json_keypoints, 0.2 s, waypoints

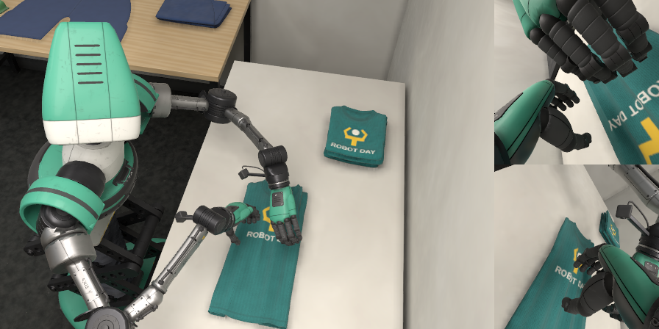R 474 -35 94, 30 1 -96, 10 99 4, 57, tips 15 11 124, 21 83 125, 4 83 126, -13 84 122, -28 85 109. L 609 -6 93, 47 -5 -88, 1 100 -5, 57, tips 15 -11 124, 21 -83 125, 4 -83 126, -13 -84 122, -27 -85 109. Base. Camera 656 -787 1268, -14 64 -75, 98 21 0
{"right": {"points": [438.7, -35.7, 208.4, 470.3, -73.0, 92.3, 477.9, 3.9, 95.3], "thumb": [14.9, 10.8, 124.3], "index": [20.9, 83.1, 125.3], "middle": [4.0, 83.0, 125.5], "ring": [-12.7, 83.8, 121.6], "little": [-27.6, 85.1, 108.8]}, "left": {"points": [552.4, -0.3, 198.6, 609.4, 32.5, 91.0, 608.7, -44.7, 94.9], "thumb": [15.1, -10.7, 124.3], "index": [20.6, -83.0, 125.3], "middle": [3.9, -83.1, 125.7], "ring": [-12.8, -83.6, 121.8], "little": [-27.2, -85.3, 108.8]}, "base": [0.0, 0.0, 0.000]}

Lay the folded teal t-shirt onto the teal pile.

{"right": {"points": [437.5, -34.8, 189.7, 469.5, -72.3, 73.7, 477.0, 4.5, 76.6], "thumb": [14.9, 10.5, 124.3], "index": [20.9, 82.9, 125.3], "middle": [3.9, 83.4, 125.5], "ring": [-12.7, 83.6, 121.5], "little": [-27.7, 85.9, 109.6]}, "left": {"points": [551.6, -0.5, 179.8, 608.7, 32.4, 72.4, 608.1, -44.7, 76.1], "thumb": [15.0, -10.5, 124.3], "index": [20.6, -82.8, 125.3], "middle": [3.9, -83.0, 125.7], "ring": [-12.8, -83.4, 121.8]}, "base": [-0.1, 0.0, 0.000]}
